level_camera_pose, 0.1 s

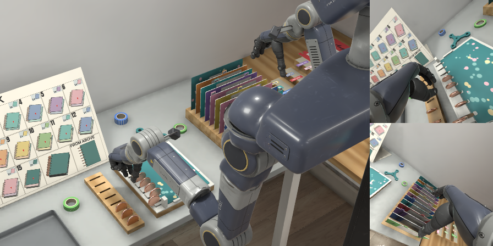R 267 922 1446, 0 100 0, -59 0 81, 96, tips 15 -12 123, 21 106 124, 4 106 125, -13 107 122, -28 104 102. L -116 1166 1232, 0 100 0, 59 0 -81, 12, tips 15 -33 125, 24 -61 125, 7 -60 125, -10 -40 61, -21 -39 55. Base. Camera 2049, 2 62 78, 100 -3 0
R567731612500600500441500581096t500500500i500500500m500500500r500500500l500500500 L471791558500600500559500419012t500500500i500500500m500500500r500500500l500500500 B500500500

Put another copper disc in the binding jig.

R567731611 L467793548500600500559500419013m500499500r500500502l500499503
